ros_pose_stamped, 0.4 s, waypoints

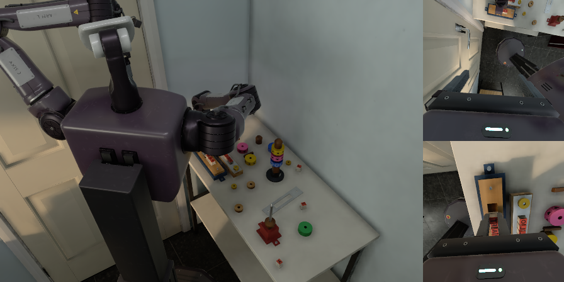R 511 -71 59, -1 0 -100, 65 -76 -1, 17. L 323 141 584, 0 0 -100, -70 -71 0, 110. Base. Camera -614 -384 1227, 70 18 -69, 20 -98 -5
right_pose: {position: {x: 0.5109, y: -0.0714, z: 0.0585}, orientation: {x: -0.938, y: -0.346, z: 0.002, w: 0.003}}
right_gripper: {position: 0.0170}
left_pose: {position: {x: 0.3227, y: 0.1407, z: 0.5844}, orientation: {x: 0.925, y: -0.381, z: -0.002, w: 0.000}}
left_gripper: {position: 0.1100}
base: {forward: 0.0000, left: 0.0000, turn_left: 0.000}

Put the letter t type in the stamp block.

right_pose: {position: {x: 0.5108, y: -0.0711, z: 0.0484}, orientation: {x: -0.938, y: -0.345, z: 0.002, w: 0.002}}
right_gripper: {position: 0.0000}
left_pose: {position: {x: 0.3226, y: 0.1407, z: 0.5844}, orientation: {x: 0.925, y: -0.381, z: -0.001, w: 0.000}}
